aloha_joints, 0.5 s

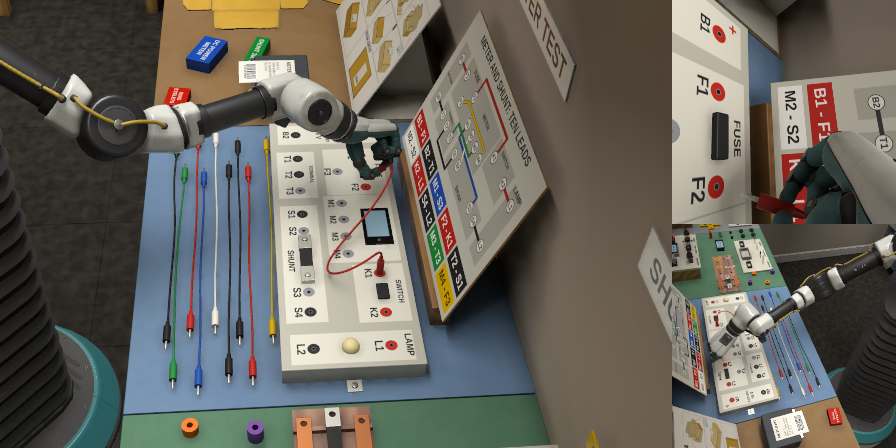R joints 24 45 57 27 -43 -25, 486 -703 84, 0 -50 -87, 100 -4 3, 0, tips 17 35 106, 19 55 108, 6 45 63, -10 43 56, -22 42 51. Torso joints 462. Base. Camera -577 -1305 1131, 60 40 -69, 58 -82 3
[0.418, 0.792, 0.986, 0.477, -0.745, -0.434, 0.00, 0.017, 0.035, 0.106, 0.019, 0.055, 0.108, 0.006, 0.045, 0.063, -0.010, 0.043, 0.056, -0.022, 0.042, 0.051, 0.462, 0.000, 0.000, 0.000]

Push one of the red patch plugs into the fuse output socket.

[0.456, 0.738, 0.871, 0.412, -0.637, -0.457, 0.00, 0.018, 0.043, 0.102, 0.021, 0.046, 0.103, 0.006, 0.045, 0.062, -0.010, 0.044, 0.055, -0.022, 0.042, 0.051, 0.462, 0.000, 0.000, 0.000]
